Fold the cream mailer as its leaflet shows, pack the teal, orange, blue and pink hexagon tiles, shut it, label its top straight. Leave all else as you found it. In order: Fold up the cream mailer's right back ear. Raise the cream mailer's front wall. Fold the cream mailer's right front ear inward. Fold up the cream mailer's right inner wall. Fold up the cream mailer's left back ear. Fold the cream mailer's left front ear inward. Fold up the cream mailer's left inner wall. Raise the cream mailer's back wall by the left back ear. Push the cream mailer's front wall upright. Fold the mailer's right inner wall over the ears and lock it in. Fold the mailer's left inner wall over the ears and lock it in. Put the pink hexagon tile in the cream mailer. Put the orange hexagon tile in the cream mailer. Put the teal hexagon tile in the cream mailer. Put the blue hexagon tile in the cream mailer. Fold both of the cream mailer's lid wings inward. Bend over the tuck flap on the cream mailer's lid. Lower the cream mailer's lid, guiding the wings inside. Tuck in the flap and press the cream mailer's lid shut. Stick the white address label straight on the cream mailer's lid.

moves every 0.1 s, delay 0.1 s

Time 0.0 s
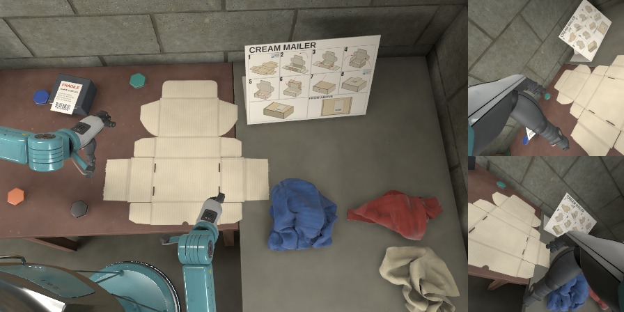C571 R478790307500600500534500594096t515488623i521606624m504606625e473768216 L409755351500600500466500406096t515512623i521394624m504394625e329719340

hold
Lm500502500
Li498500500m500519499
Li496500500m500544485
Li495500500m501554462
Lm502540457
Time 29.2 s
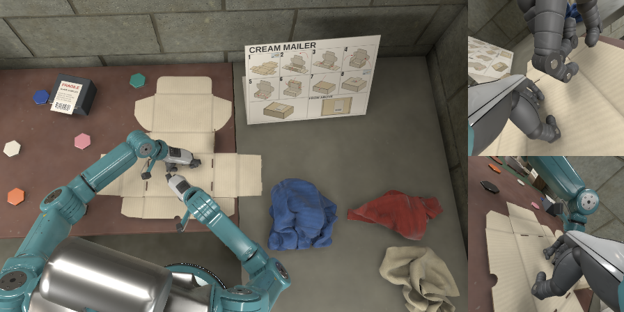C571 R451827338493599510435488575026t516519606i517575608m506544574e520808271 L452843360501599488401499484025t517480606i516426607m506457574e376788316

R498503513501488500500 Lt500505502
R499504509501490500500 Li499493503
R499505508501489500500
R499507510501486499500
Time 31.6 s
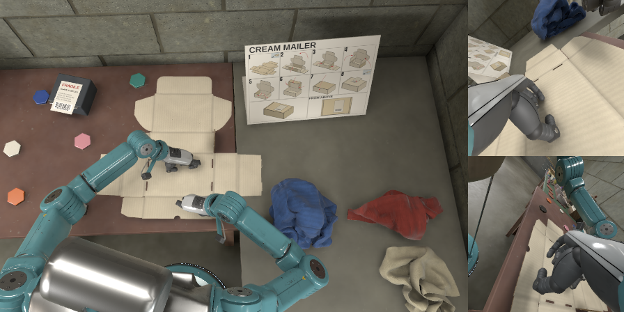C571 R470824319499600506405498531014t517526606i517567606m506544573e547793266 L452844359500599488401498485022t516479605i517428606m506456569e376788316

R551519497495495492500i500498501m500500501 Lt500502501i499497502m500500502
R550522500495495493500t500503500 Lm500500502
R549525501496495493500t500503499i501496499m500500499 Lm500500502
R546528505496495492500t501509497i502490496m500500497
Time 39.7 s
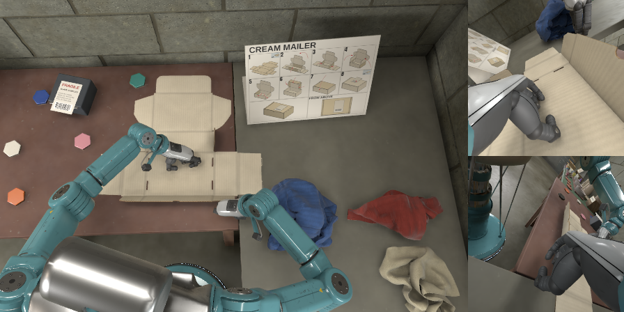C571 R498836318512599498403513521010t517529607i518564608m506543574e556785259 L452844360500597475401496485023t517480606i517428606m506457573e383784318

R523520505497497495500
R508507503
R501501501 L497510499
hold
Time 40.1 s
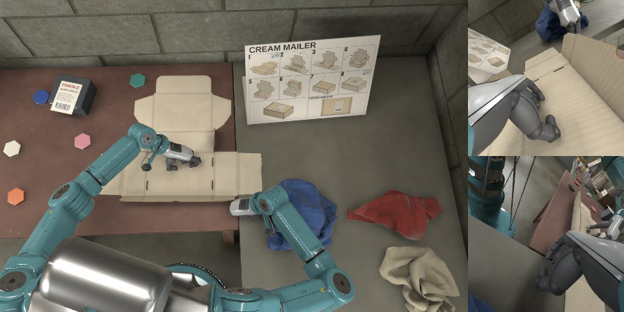C571 R504841319517599496403517518010t517529607i518565608m506543574e556785259 L452844360500597475401496485023t517480606i517428606m506457573e383784318

R500501504
R500502521
R500503538500499500500
R502502538
R504501530
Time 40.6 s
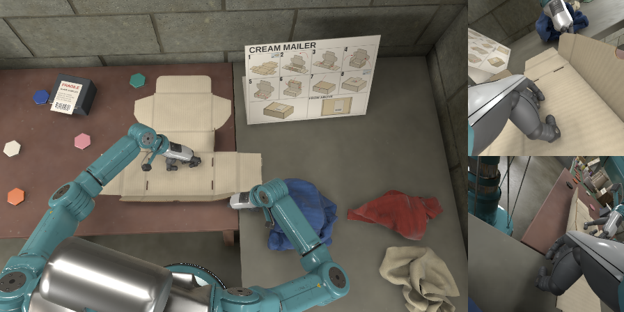C571 R504842329517599496403517518010t517529607i518565608m506543574e551788268 L452844360500597475401496485023t517480606i517428606m506457573e383784318

R502500526500498499500
R498500527500497500500
R494501526500496500500
R490501525500496500500
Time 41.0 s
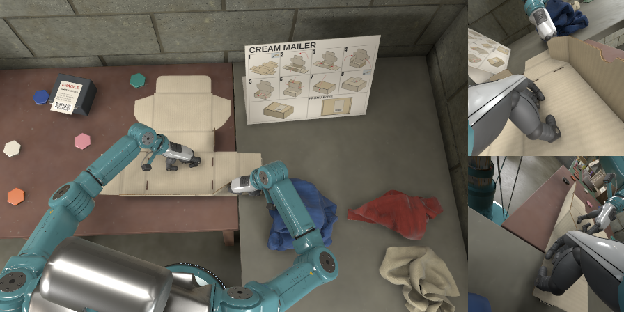C571 R504842340517599497402517514010t517529607i518565608m506543574e545789278 L452844360500597475401496485023t517480606i517428606m506457573e383784318

R486500522500495499500
R483500520500495499500
R480501517501495500500i499500500
R478501513501495500500
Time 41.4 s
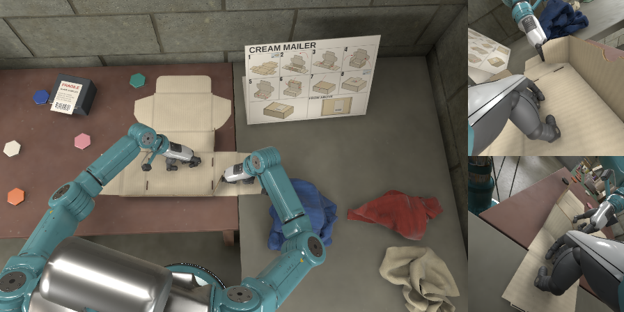C571 R498842349517598498402517507010t517529607i518565608m506543574e538789287 L452844360500597475401496485023t517480606i517428606m506457573e383784318

R476501508500496500500
R475500504500496500500
R476501499500495500500
R477501496500495500500
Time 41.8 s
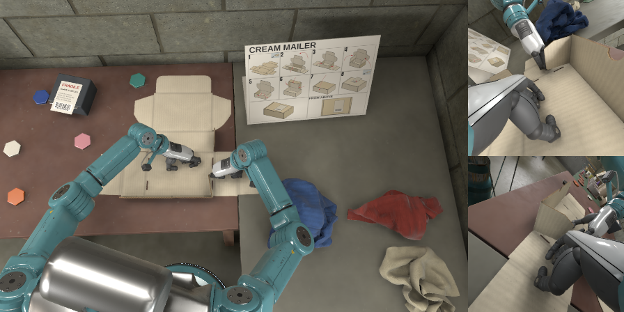C571 R488842352517599500401517500010t517529607i517565608m506543574e532790292 L452844360500597475401496485023t517480606i517428606m506457573e383784318

R479501491500495500500i500501500
R481500488500495500500i500501499
R484501484500495500500
R487501482499496500500
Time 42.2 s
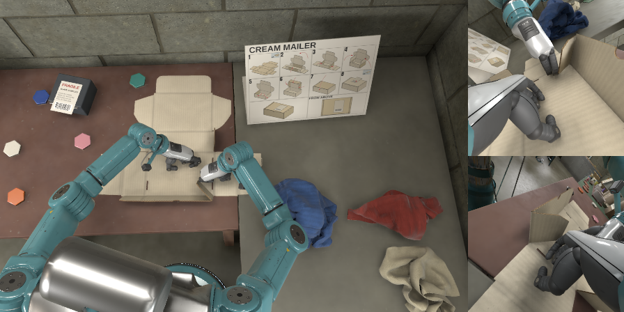C571 R479842348517598502402517493010t517529607i518565607m506543574e530792291 L452844360500597475401496485023t517480606i517428606m506457573e383784318

R491501480499496500500
R495501481500495500500
R498501488
R501501499i500500501
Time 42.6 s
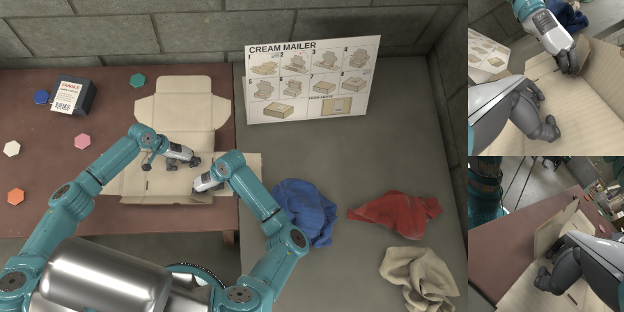C571 R476842340517598503402518487010t517529607i518565607m506543574e531793288 L452844360500597475401496485023t517480606i517428606m506457573e383784318

R505502513499503500500
R512502528499507500500
R524500533500509500500
R533500528500509500500t500497500i500502500
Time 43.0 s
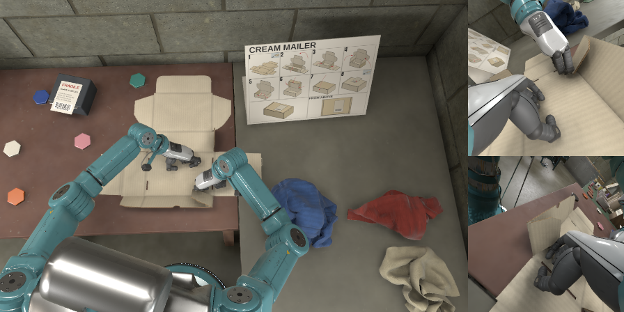C571 R478842345517598501402517491010t517529607i518566608m506543574e530792290 L452844360500597475401496485023t517480606i517428606m506457573e383784318

R533500520500508503500t499491500i499508500
R528500514501506506500t499490501i499509500
R525500511501505507500
R523500510500505506500t499497499
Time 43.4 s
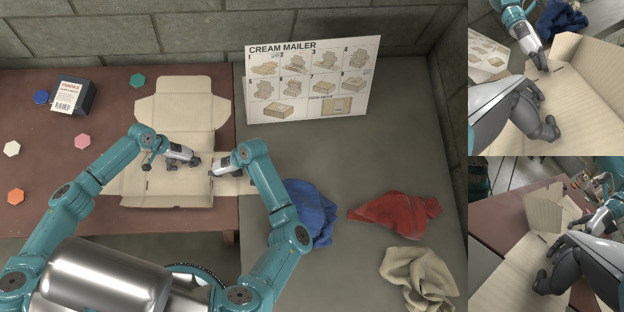C571 R492842354511599500401511504023t517520607i517573608m506543574e534789291 L452844360500597475401496485023t517480606i517428606m506457573e383784318

R514500507
R505500503500501501500
hold
hold
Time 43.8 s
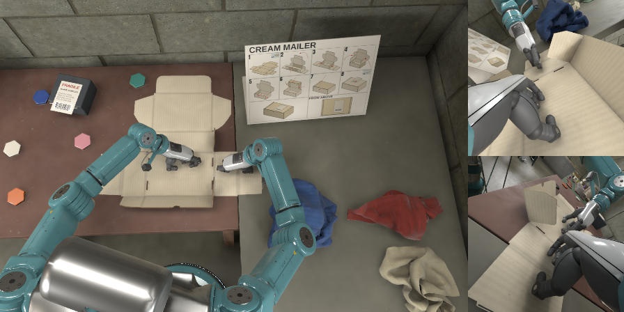C571 R497842356507600499401507507025t516519606i516575608m506543574e535788290 L452844360500597475401496485023t517480606i517428606m506457573e383784318

R510499513500501503500 L497511499
R521497524501502507500 L497512499
R529496525501503509500
R533498520501503509500
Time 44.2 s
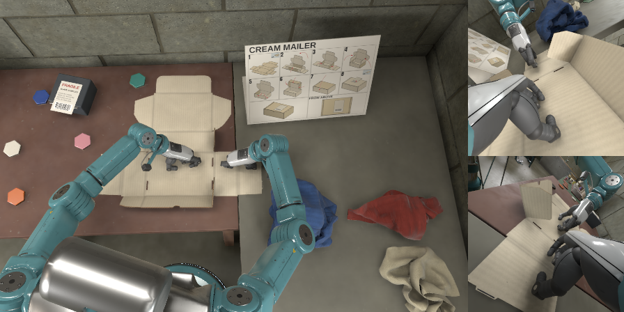C571 R501841361502600500400502509025t516519606i517575608m506543574e534786294 L452844360500597475401496485023t517480606i517428606m506457573e383784318

R536500512501503508500
R534502506501503507500
R519509502501502505500
R501514501500501502500
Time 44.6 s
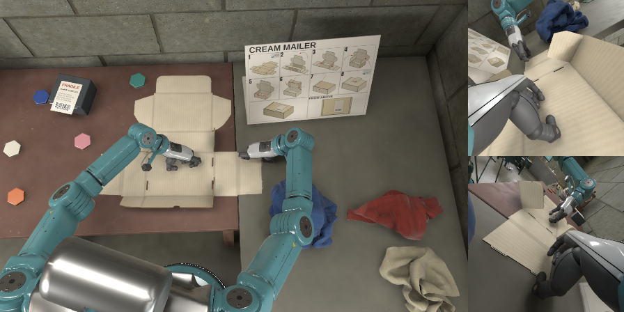C571 R515840366489599502401489513025t516519606i517575608m506543574e533781299 L452844360500597475401496485023t517480606i517428606m506457573e383784318

R492511501
R491504501
R491503501t501499501
R492503501
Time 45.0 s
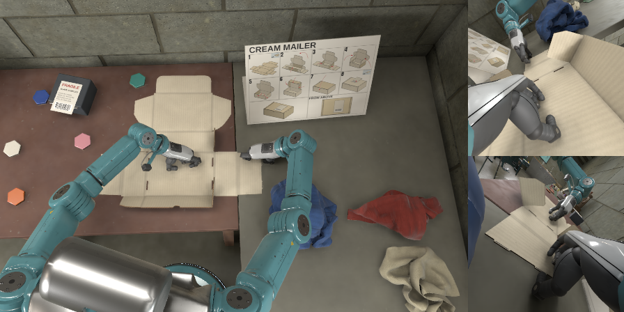C571 R513843366488599502402488514025t516519606i517575608m506543574e531782299 L452844360500597475401496485023t517480606i517428606m506457573e383784318

R494503500
R495503500
R495500500t501502500
R495497500
